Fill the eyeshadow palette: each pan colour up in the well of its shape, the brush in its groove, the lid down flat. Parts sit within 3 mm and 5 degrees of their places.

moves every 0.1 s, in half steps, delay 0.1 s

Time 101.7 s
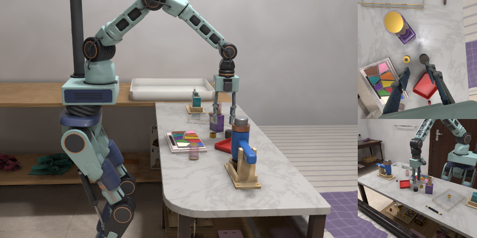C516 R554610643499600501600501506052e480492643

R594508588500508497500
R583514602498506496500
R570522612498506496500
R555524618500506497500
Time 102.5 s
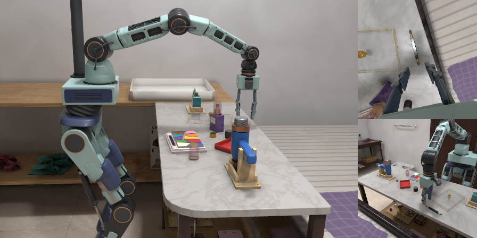C516 R579618691499600499600501496052e500516673

R507510553
R504506528
R501508511
R500510503
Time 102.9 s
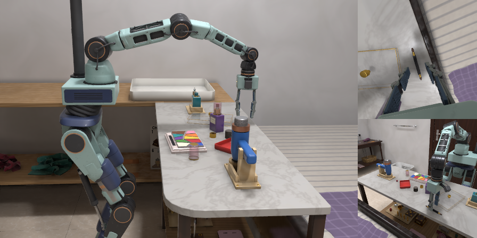C516 R580620699500600500600500495052e501519678

R501508498
R501506498
R500506500
hold
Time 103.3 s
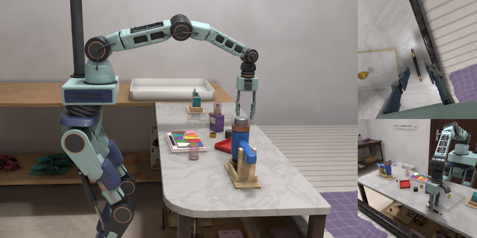C516 R580621699500600500600500495052e501520678

hold
hold
R497510500500502500479
R496518502
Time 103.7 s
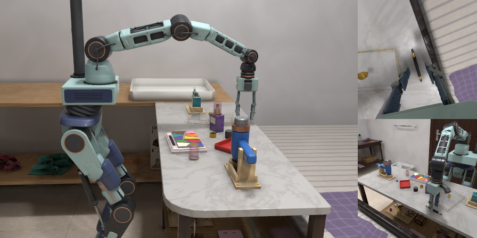C516 R580622699500600500600500495049e501520678

R497520500
R498514499
hold
R500502500
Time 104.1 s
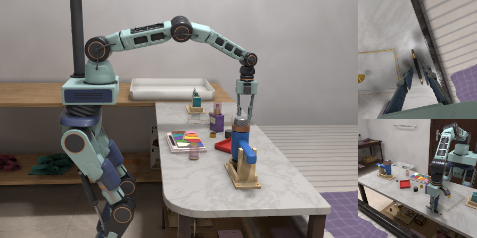C516 R579625699500600500600500494031e501521678

hold
hold
R500500500500500500470
hold
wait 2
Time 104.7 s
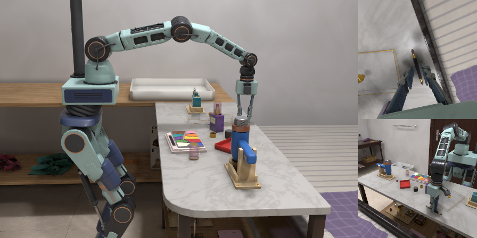C516 R579625699500600500600500494016e501522678

hold
hold
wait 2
R500498500
R500494497
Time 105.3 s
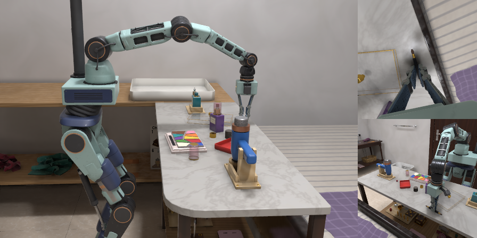C516 R579625699500600500600500494009e501522678

R497488480
R495480458500498500500
R491472430500496500500
R484468407
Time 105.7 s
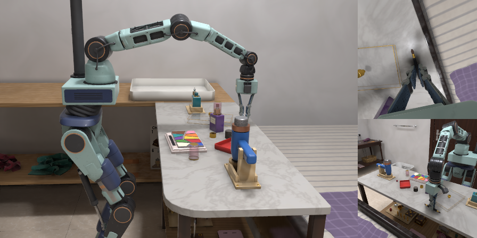C516 R579622693500600500600500496009e500516672

R476464388500496500500
R466464380502494501500
R458466381500494503500
R449468382499494502500
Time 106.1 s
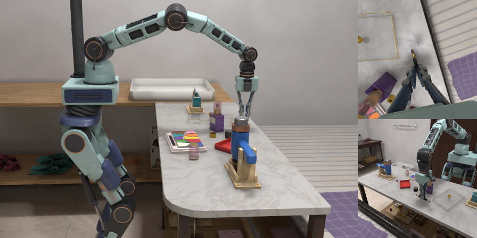C516 R573614668500600501600500499009e493505656

R439472389499494502500
R427478398499494502500
R416486402499494502500e440450441
R406494412500494503500
